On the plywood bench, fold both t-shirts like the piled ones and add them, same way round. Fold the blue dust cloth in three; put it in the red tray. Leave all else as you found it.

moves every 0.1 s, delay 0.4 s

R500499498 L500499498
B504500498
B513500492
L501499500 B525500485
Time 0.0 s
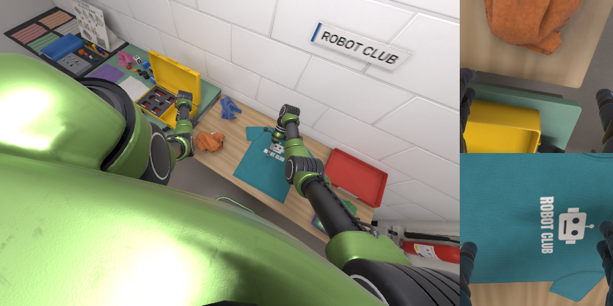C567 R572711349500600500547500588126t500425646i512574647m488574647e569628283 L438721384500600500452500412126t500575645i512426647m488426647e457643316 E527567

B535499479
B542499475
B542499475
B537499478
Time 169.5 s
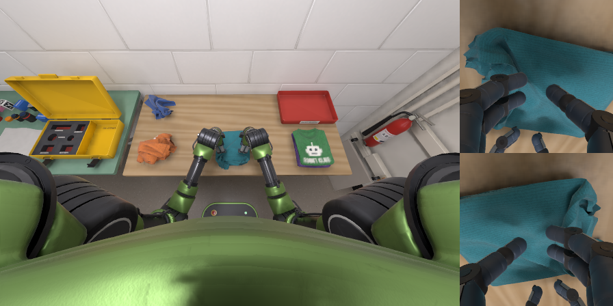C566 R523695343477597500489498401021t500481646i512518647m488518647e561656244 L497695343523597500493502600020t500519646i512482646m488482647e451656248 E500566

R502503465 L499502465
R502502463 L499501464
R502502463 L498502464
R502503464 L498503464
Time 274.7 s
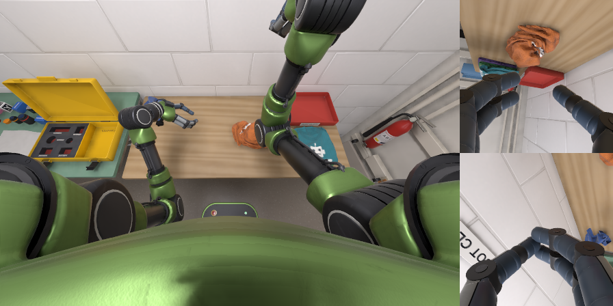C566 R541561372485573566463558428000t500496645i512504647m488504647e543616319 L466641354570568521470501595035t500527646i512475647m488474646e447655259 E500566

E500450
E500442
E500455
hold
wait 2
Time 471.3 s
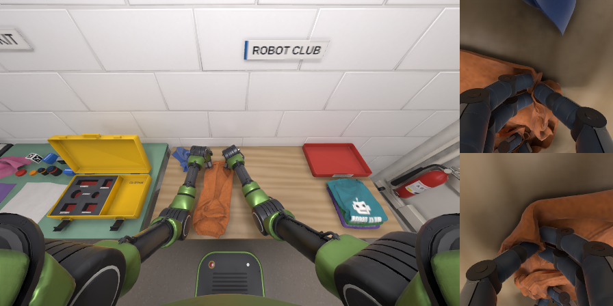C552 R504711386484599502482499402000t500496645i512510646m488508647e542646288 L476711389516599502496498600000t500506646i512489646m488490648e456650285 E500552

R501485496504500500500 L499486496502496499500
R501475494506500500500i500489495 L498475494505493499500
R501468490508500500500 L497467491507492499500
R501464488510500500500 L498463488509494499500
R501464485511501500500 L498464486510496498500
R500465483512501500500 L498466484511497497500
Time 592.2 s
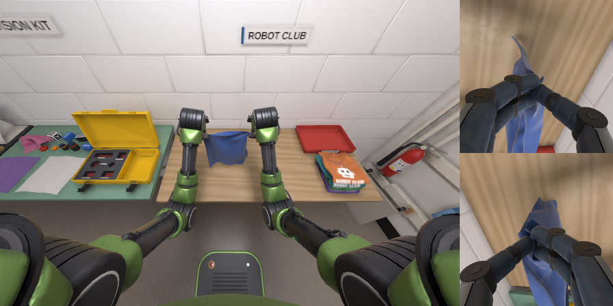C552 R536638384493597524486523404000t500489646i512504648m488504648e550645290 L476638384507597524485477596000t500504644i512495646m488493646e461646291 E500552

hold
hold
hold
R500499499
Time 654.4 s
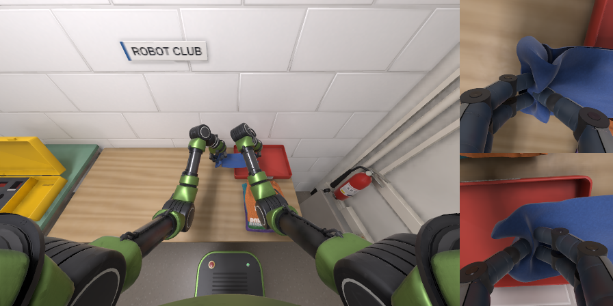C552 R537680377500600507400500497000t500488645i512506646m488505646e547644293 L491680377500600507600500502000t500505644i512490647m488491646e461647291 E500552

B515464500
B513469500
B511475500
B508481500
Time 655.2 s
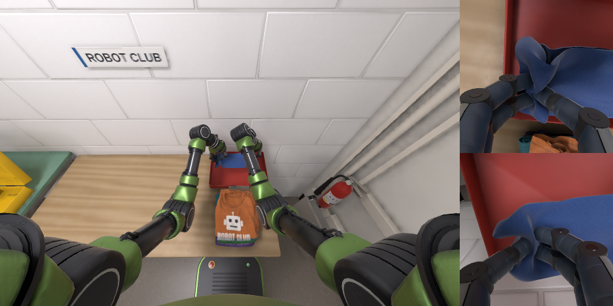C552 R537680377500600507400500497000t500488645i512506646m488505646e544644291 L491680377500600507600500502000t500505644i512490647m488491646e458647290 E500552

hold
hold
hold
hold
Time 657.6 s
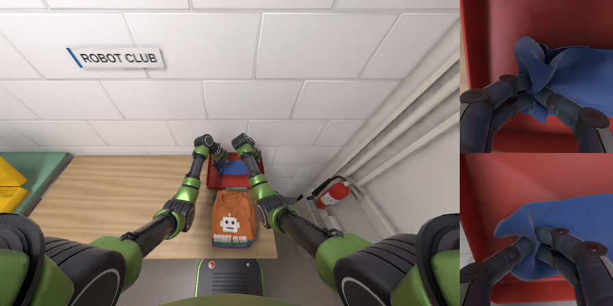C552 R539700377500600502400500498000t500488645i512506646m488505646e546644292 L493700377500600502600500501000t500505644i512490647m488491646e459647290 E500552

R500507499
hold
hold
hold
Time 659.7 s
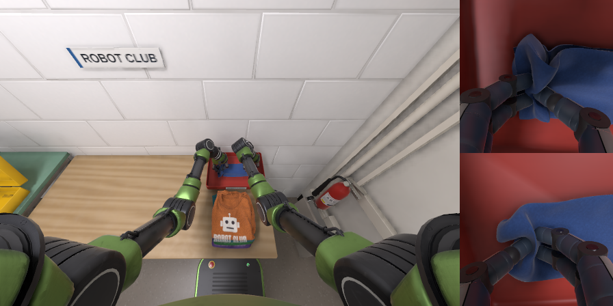C552 R539709377500600500400500499003t500488645i512508646m488508646e545642294 L493709377500600500600500501002t500508643i512489646m488489645e459646292 E500552

Ri500501500m500501500
Rt500501500
R501500499 L500500499
L499500499
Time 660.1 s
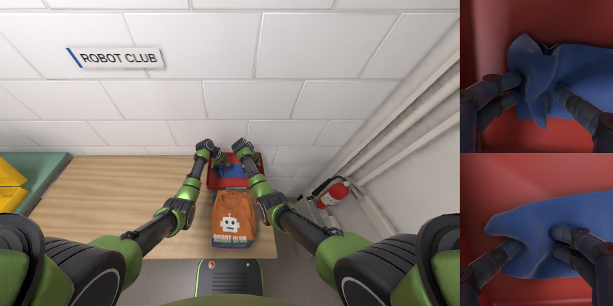C552 R539709377500600500400500499035t500473645i512525647m488525647e545642294 L493709377500600500600500501036t500527645i512475646m488474647e459646292 E500552

R503500499 L498501499
R503500499 L496500499
R504500499 L496500499
R504500499 L496500499
R505500499 L496501499
R504500499 L496501499
R504500499 L496502499
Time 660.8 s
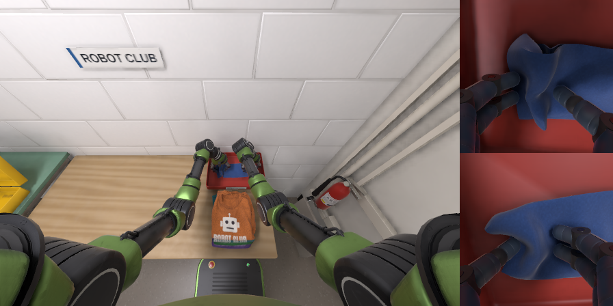C552 R540709377500600500400500499035t500474645i512526647m488526647e545642293 L493709377500600500600500501036t500527645i512474647m488474647e459646292 E500552

R504500499 L496502499
R504500499 L496502498
R504500499 L496501498
R504500499 L496501498
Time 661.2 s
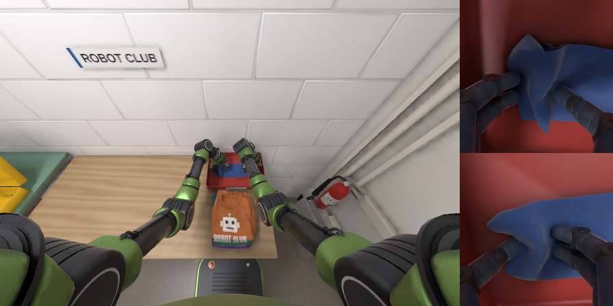C552 R541709377500600500400500499035t500474645i512526647m488526647e546643293 L491709377500600500600500501036t500527645i512474647m488474647e459646291 E500552

R504500499 L496501499
Lt500498500
R501501499 Lt500499500
Lt500496499i500503499m500503499
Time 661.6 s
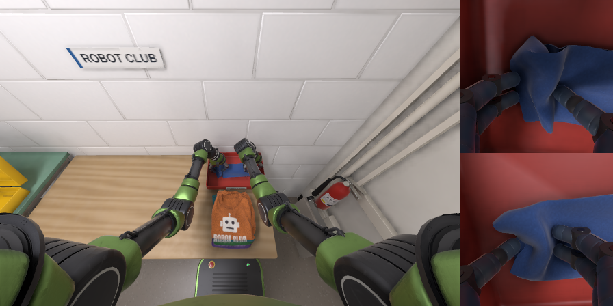C552 R542709377500600500400500499035t500474645i512526647m488526647e547643293 L490710377500600500600500501037t500528645i512474647m488474647e458646291 E500552

R500501499 Lt500492498i500505499m500506499
Rm500499499 Lt500489497i500508498m500508498
Li500506499
Rm500498500 Lt500494499
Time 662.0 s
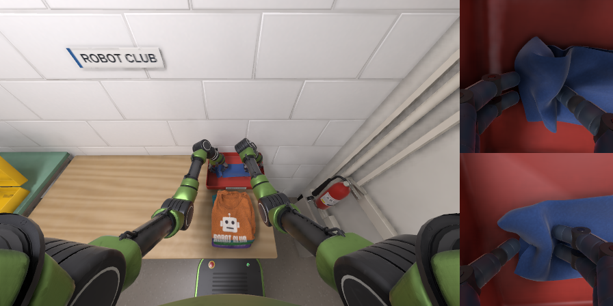C552 R543710377500600500400500499035t500474645i512526647m488526647e547643293 L489710377500600500600500501038t500529646i512474647m488474647e458646291 E500552

Rm500498500 Lt500498500i500501500m500500501
Lt500499501i500499501m500499501
Lt500500501i500498501m500498501
R500498499 L499499499
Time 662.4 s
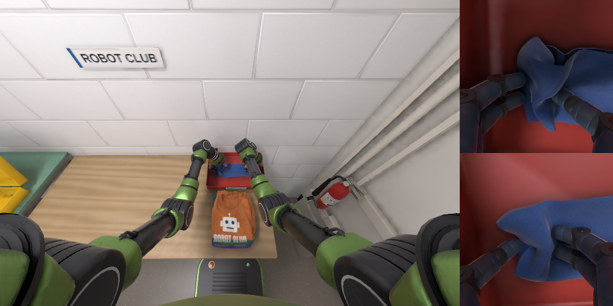C552 R543710377500600500400500499035t500474645i512526647m488526646e547643293 L489710377500600500600500501025t500523644i512481645m488481645e458646291 E500552

R500496499500499499500m500498500 L500496499
R500492499i500499500 L501492499
R500488499m500498500 L502488499
R499485499499500500500m500499500 L502485499
R499484499i500501500m500501500 L502484499t500504501i500494501m500494501
R498484499 L502484499
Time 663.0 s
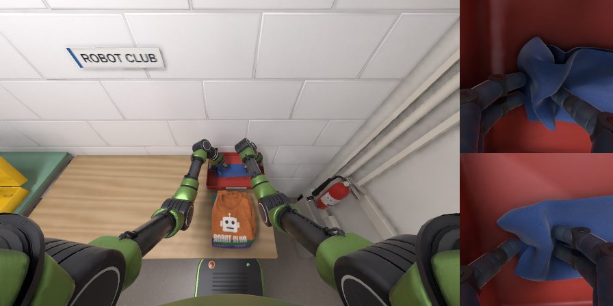C552 R543709377500600500400500499035t500474645i512526647m488525647e547643293 L489709377500600500600500501026t500523645i512480646m488480646e458646291 E500552

R499487499500500500500 L502487499499500500500t500503500
Li500498500m500498500
hold
hold
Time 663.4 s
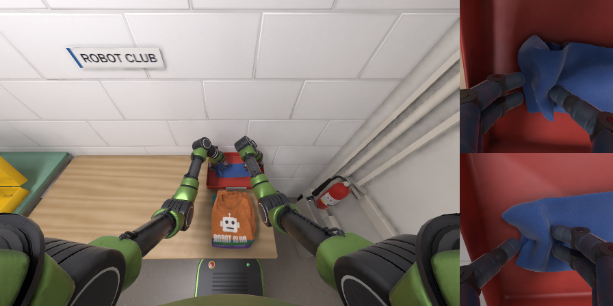C552 R543705377500600499400500499034t500474645i512525647m488525647e547643293 L490705377500600500600500501030t500525645i512478646m488478646e458646291 E500552

R498499499i500499500 L502499498
R496499500 L504499497
R493500501 L508500496
R491501502 L510501495501500500500
R491502502 L511502495
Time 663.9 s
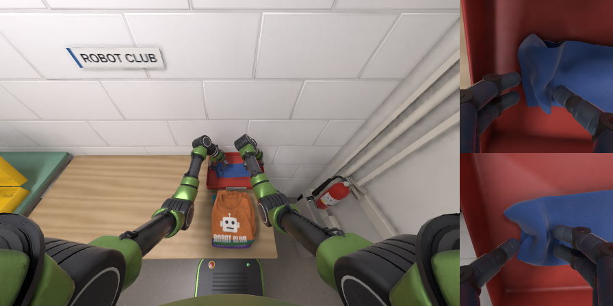C552 R543703377500600499400500499035t500474645i512526647m488525647e547643293 L490703377500600499600500501035t500526645i512475647m488475647e458646291 E500552

R492504501501500501500 L509504495
R494507500 L507507496
R497510499 L504510497
R499511499 L502511498
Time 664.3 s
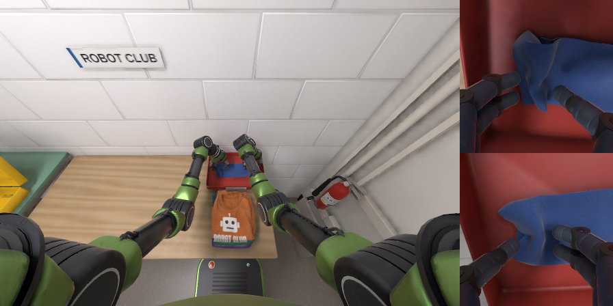C552 R541703377500600499400500499034t500474645i512525647m488525647e546642294 L492703376500600500600500501035t500526645i512475647m488474647e459646291 E500552

R500511499 L501511498
R500510499 L501510498
R500507499 L500507499
R500504499
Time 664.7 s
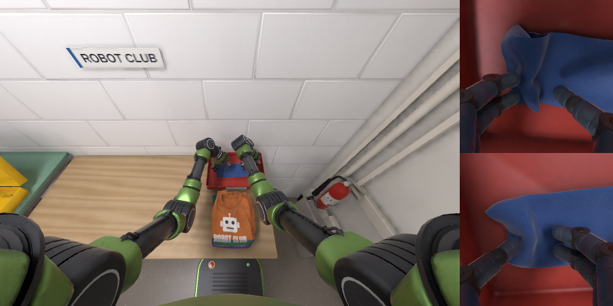C552 R539705378500600500400500499034t500474645i512525647m488525647e545642294 L495706375500600500600500501035t500526645i512475647m488474647e460647290 E500552

L500501499
L500500499
hold
hold
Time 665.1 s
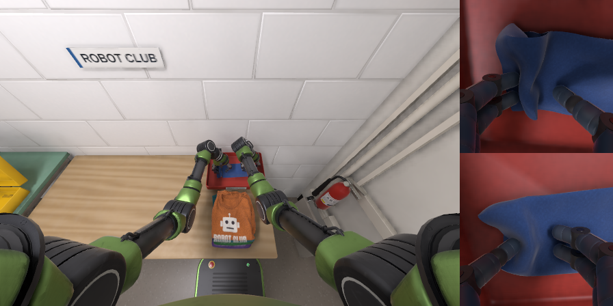C552 R539709378500600500400500499034t500474645i512525647m488525647e545641295 L495709375500600500600500501035t500526645i512475647m488474647e460647290 E500552

hold
L500500499
R500500499
R500501499 L500501499
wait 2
L500500499
R500500499 L500501499i500499500
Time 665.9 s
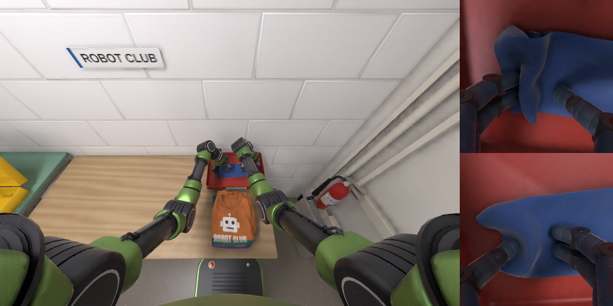C552 R539709378500600500400500499034t500474645i512525647m488525647e545641295 L495709375500600500600500501035t500526645i512475647m488474647e460647290 E500552

hold
R500501499t500499500
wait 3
Ri500501500
hold
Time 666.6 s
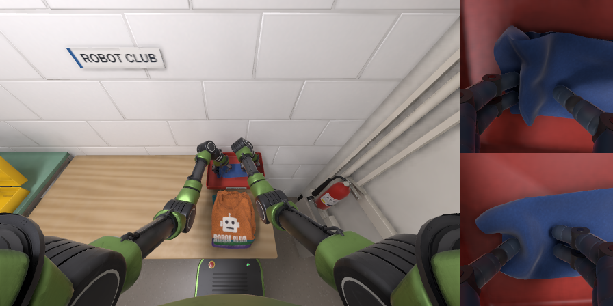C552 R538710378500600500400500499035t500473645i512525646m488525647e545641295 L495710375500600500600500501035t500526645i512475646m488475647e460647290 E500552

hold
L500501499
R500501499 Li500498501
Rt500500501
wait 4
R501501499t500496500i500504500m500504500 Lt500505500i500494500m500495500
Rt500487500i500513500m500511500 L499501499t500513500i500483500m500485500
R503500499t500485499i500514500 L498501499t500515500i500478500m500480500
R504500499t500485499i500513500m500509500 L496501499t500513500i500479499m500480499
R504500499t500490499i500509500m500506500 L496500499t500509500i500492499m500491499
R504500499t500499500i500506500m500505500 L496500499t500507500i500502500m500501500
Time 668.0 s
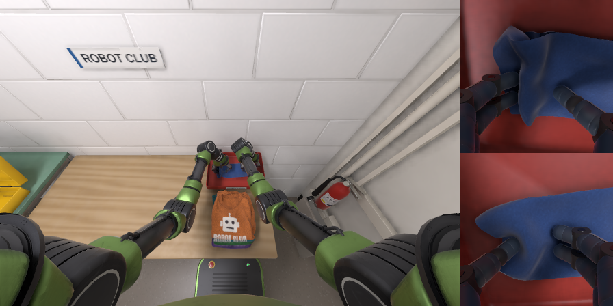C552 R538710378500600500400500499037t500473646i512527646m488527647e545641295 L495710375500600500600500501039t500529645i512473646m488473646e460647290 E500552

R504500499t500505500i500498500m500497500 L497500499t500505500i500506500
R504500499t500513499i500490499m500491499 L497500499i500505501m500504501
R504501499t500518498i500484499m500485498 L497501499
Rt500516497i500485498m500486497 L496501499
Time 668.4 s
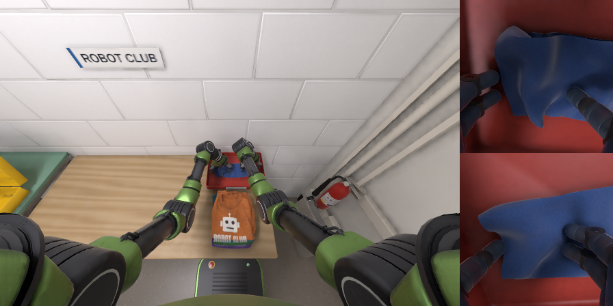C552 R540710378500600500400500499064t500457645i512540646m488536646e545641295 L494710375500600500600500501072t500542645i512453646m488454646e459647290 E500552

R503500499t500510499i500489499m500490499 L496500499t500499501i500501500m500501500
R502500499t500504500 L496500499t500498501
R501500499t500500501m500498501 L496501499t500496501
Rt500499501i500498501m500498501 Lt500495501
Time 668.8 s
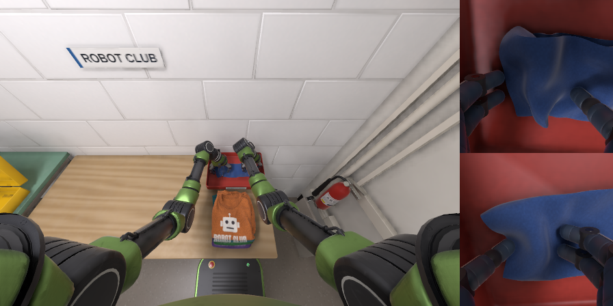C552 R541710378499600500400499499036t500474643i512529645m488525645e546642295 L493710375500600500600500501071t500546645i512458647m488458647e459647290 E500552

R500501499t500498501i500499501m500499501 Lt500494500
Rt500498501i500500501 Lt500494500
Rt500498501 L499501499t500493500
Rm500500501 L499501499
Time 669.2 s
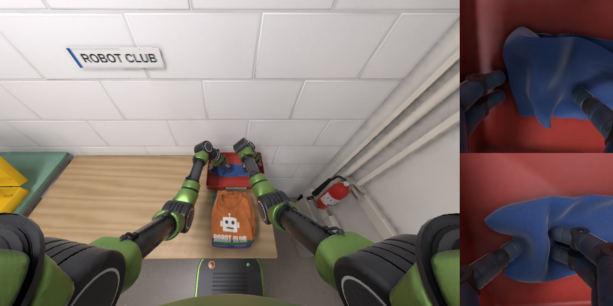C552 R541710378499600500400499499028t500477644i512523645m488521645e546642295 L492710375501600500600499501071t500547646i512459647m488459647e458647290 E500552

R501501499 Lt500493500
Ri500501501
hold
R500501499 Lt500494499
hold
R500501499
hold
R500499499t500499500 L499499499t500497500
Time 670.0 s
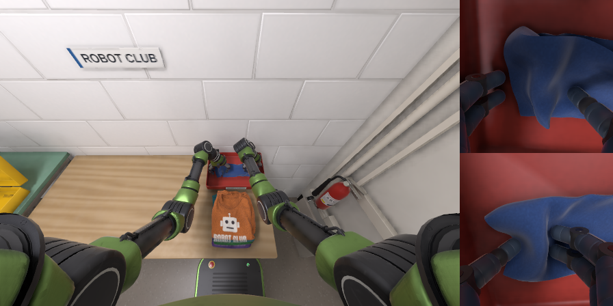C552 R541710378499600500400499498031t500475645i512524646m488521646e546642295 L491710375501600500600499501066t500541645i512459647m488459647e458647290 E500552

R500497499500501499500 L499496499
R500493499 L500493499500500501500
R499488499 L501488499t500499501
R499484499500500499500 L502485499500500501500t500503501
R499483498t500497501i500504500m500507500 L502483499t500504500
R499483499t500489501i500512500m500516500 L502483499
R498484499i500512500 L502483499
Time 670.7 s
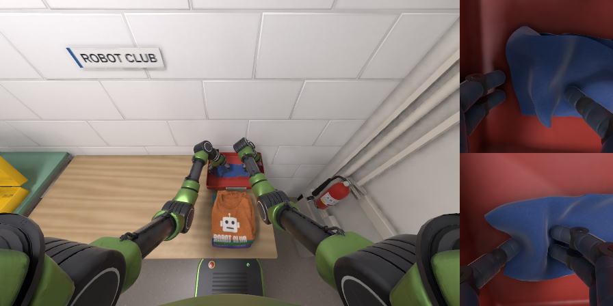C552 R541710378500600500400500499032t500474645i512524646m488521647e546642295 L491709375500600500600500501062t500538645i512459647m488459647e458647289 E500552

R498485499t500492500 L502485499
R499487499 L502487499
R500491499 L502491499
R500495499
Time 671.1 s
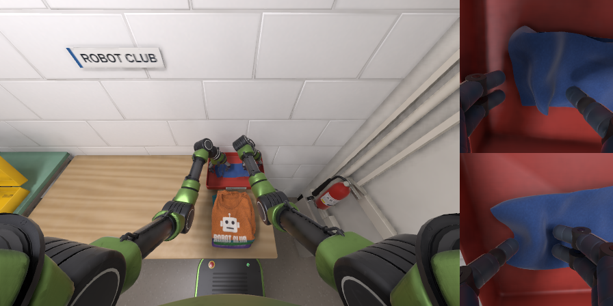C552 R541704378501600500400501499046t500468646i512531647m488530647e546642294 L492704375499600500600501501066t500542645i512459647m488459647e459647289 E500552

hold
hold
hold
L503499499t500491500i500508500m500508500
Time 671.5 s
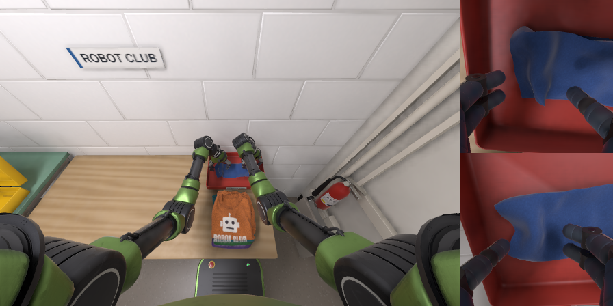C552 R540700378501600500400501499057t500462646i512536646m488536647e546642294 L492700375499600500600501501066t500542645i512459647m488459647e459647289 E500552

L506499498t500488500i500512500m500512500
L510499497t500488500i500512500m500512500
L513500497t500489500i500512500m500512500
L515500496t500497499i500503499m500503499
L516500496500500501500t500491498i500507498m500507498
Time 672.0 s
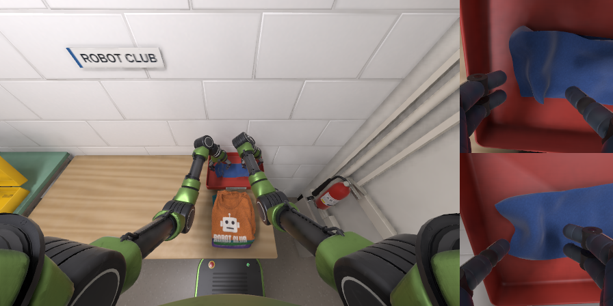C552 R540700378501600500400501499057t500462646i512536646m488537647e546642294 L493700375499600500600501501054t500535645i512465647m488464647e459647289 E500552

L516499496t500499500i500501500m500501500
L517500496t500494499i500506499m500506499
L516500496t500501501i500501501m500501501
L516501496t500497500i500502500m500503500
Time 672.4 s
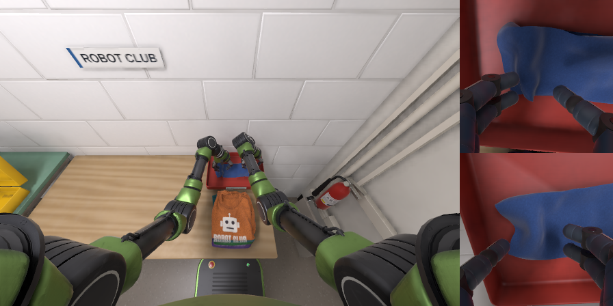C552 R540700378501600500400501499057t500462646i512536646m488537647e545642294 L497700374499600500600501501036t500527645i512474646m488473646e460647289 E500552

L516501496t500491498i500507499m500507499
L515502496t500501501i500500501m500500501
L514505496i500498501m500498501
L512508496
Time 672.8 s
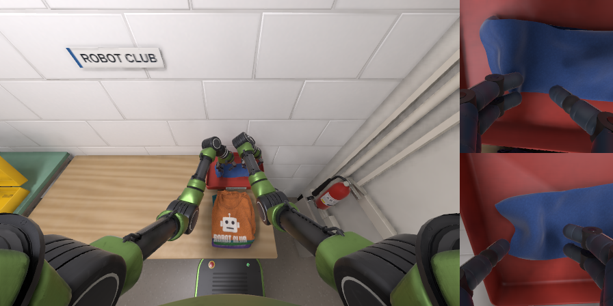C552 R540700378501600500400501499057t500462646i512536646m488537647e545642294 L502700373498600500600502501028t500523645i512477646m488477646e462647289 E500552

L509511497m500498500
L506513498
L503515498
L502515499
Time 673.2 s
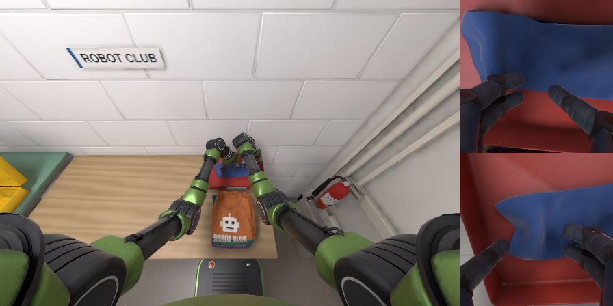C552 R540700378501600500400501499057t500462646i512536646m488537647e545642294 L508702372498600500600502501028t500523645i512478647m488478647e465647289 E500552

L501513499
L501509499
L500505499
hold
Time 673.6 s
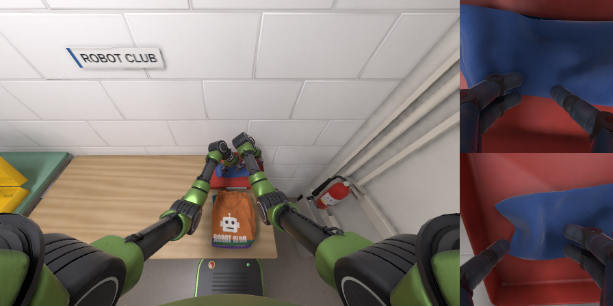C552 R540700378501600500400501499057t500462646i512536646m488537647e545642294 L509707371498600500600502501029t500524646i512477647m488477647e465646289 E500552

hold
hold
hold
L500500499
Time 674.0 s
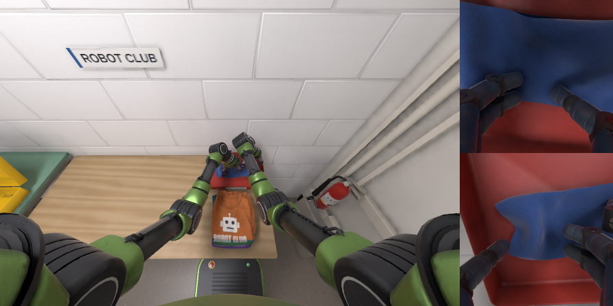C552 R540700378501600500400501499057t500462646i512536646m488537647e545642294 L510709371498600500600502501029t500524646i512477647m488477647e465646289 E500552

hold
L500501499
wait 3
Lt500501500
hold
hold
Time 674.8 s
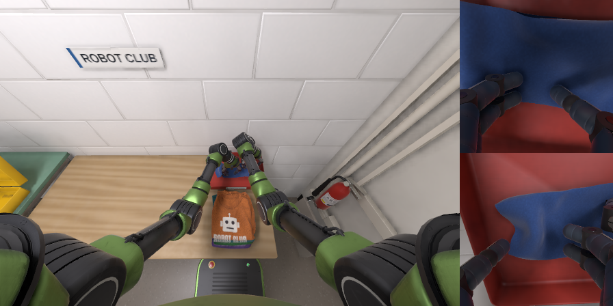C552 R540700378501600500400501499057t500462646i512536646m488537647e545642294 L510710371498600500600502501030t500524646i512477647m488477647e466646289 E500552

L499500499t500509500i500491500m500492500
L498500498t500520499i500480499m500484500
L497500498t500531498i500469498m500477500
L496500498t500539496i500462496m500473500
L496499499t500539494i500460494m500475500
L496499499t500520498i500468493
L496499500t500505500
L495500500t500496502i500492497
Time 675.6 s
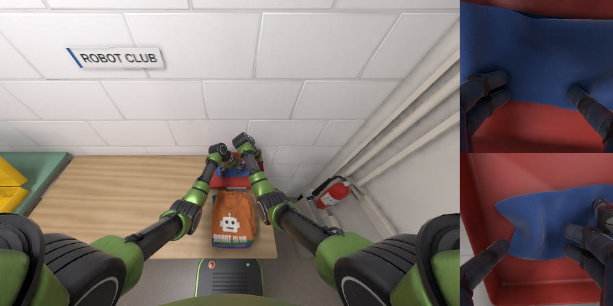C552 R540700378501600500400501499057t500462646i512536646m488537647e545642294 L509710371498600500600502501084t500553644i512449646m488455647e465647289 E500552

L495500499t500491504i500508505m500500499
L495500499t500485505i500520508m500505501
L496500499t500480504i500525508m500511501
L496501499t500479503i500523506m500512502
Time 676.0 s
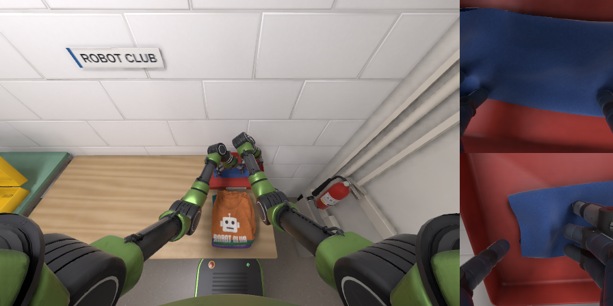C552 R540700378501600500400501499057t500462646i512536646m488537647e545642294 L508710371498600500600502501126t500573642i512420640m488439647e465647289 E500552

L495501498t500484501i500516502
L495501498t500492500i500508500m500504500
L495501498t500497499i500504499m500501499
L495501499t500500499
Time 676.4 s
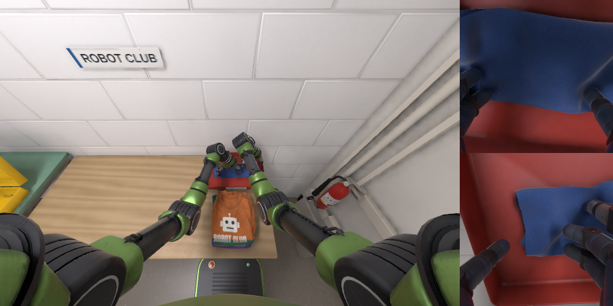C552 R540700378501600500400501499057t500462646i512536646m488537647e545642294 L506710372499600500600501501099t500558647i512438647m488446648e464647289 E500552

L495501499m500500499
L495500498i500501499
L496500498
L496500499
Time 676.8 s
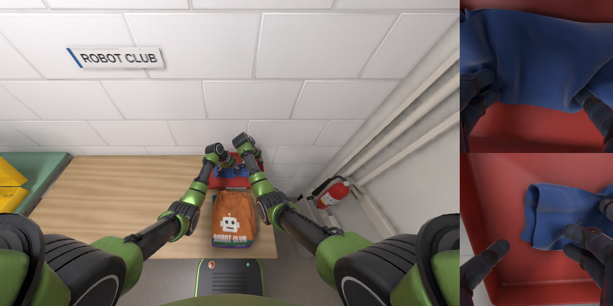C552 R540700378501600500400501499057t500462646i512536646m488537647e545642294 L505710371499600500600501501083t500550647i512448648m488452648e463647288 E500552

L495500499
L495500499
L495500499t500499499
L495500499
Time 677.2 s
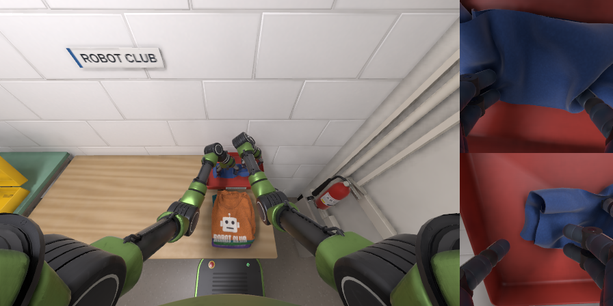C552 R540700378501600500400501499057t500462646i512536646m488537647e545642294 L504710371498600500600502501083t500551646i512450647m488453647e463648288 E500552

L495500499
L495500498t500499500i500499500m500500499
L496500498t500498500i500499500
L496500498i500501500
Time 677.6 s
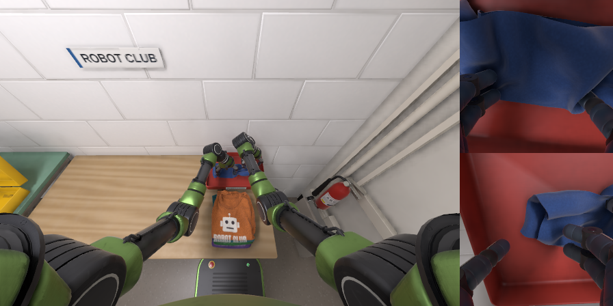C552 R540700378501600500400501499057t500462646i512536646m488537647e545642294 L502710371498600500600502501082t500551645i512450647m488453647e462648288 E500552

L496500499m500501500
Lt500498500
hold
Lt500498500
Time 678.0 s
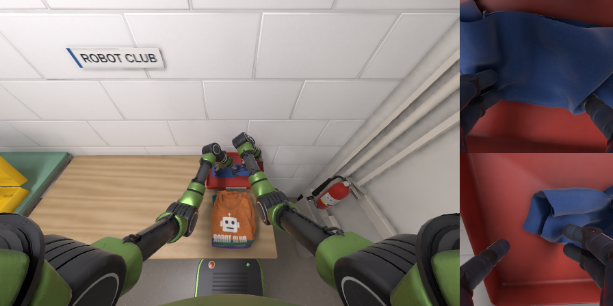C552 R540700378501600500400501499057t500462646i512536646m488537647e545642294 L501710371498600500600502501081t500550645i512451647m488454646e462648287 E500552

L499500499t500498500i500499500m500501500
hold
Lt500498500i500500501
hold
Lt500498500
hold
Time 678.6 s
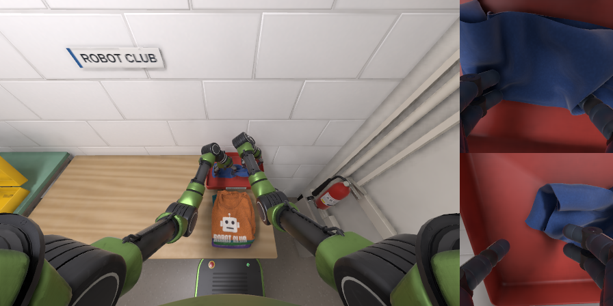C552 R540700378501600500400501499057t500462646i512536646m488537647e545642294 L500710371498600500600502501076t500548645i512453646m488457646e461648287 E500552

Li500500499
Lm500501500
L500500499t500499500
L501498499m500499500
L501495499m500498500
L502491499m500497500
L502488499
L501486499500501499500
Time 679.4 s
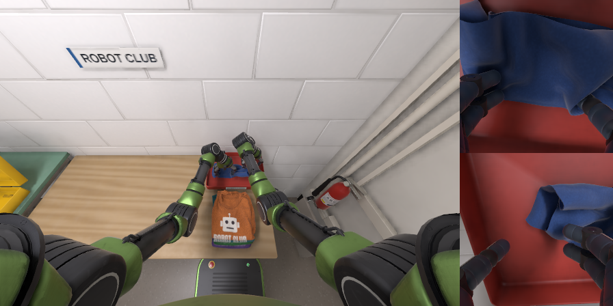C552 R540700378501600500400501499057t500462646i512536646m488537647e545642294 L500710371498600500600502501074t500547645i512454646m488458646e462648287 E500552

L501486499
L500486500500500499500
L500486500500500499500
L499486500
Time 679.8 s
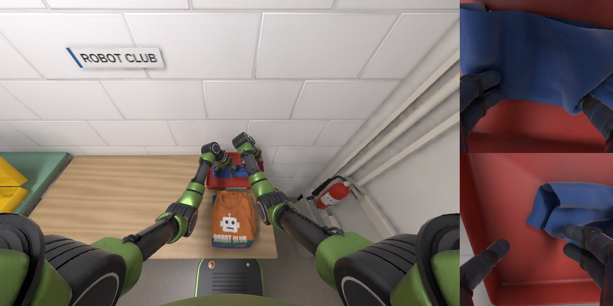C552 R540700378501600500400501499057t500462646i512536646m488537647e545642294 L500708371498600500600502501075t500546645i512454646m488455647e462648287 E500552

L498486500500500499500
L497486500
L495487500
L493488499
